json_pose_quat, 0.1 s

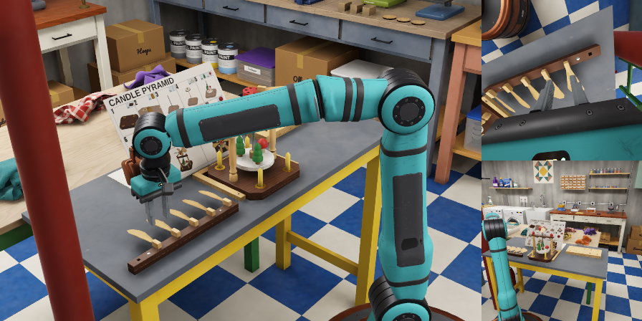R 501 424 109, 7 -1 -100, 14 99 0, 31. Base. Camera -463 1129 904, 61 -63 -48, -73 -68 -3
{"arm": {"position": [0.501, 0.424, 0.109], "rotation": [0.036, 0.070, 0.997, -0.004], "gripper": 0.031}, "base": [0.000, 0.000, 0.000]}

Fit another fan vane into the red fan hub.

{"arm": {"position": [0.499, 0.438, 0.092], "rotation": [0.036, 0.013, 0.999, 0.001]}}
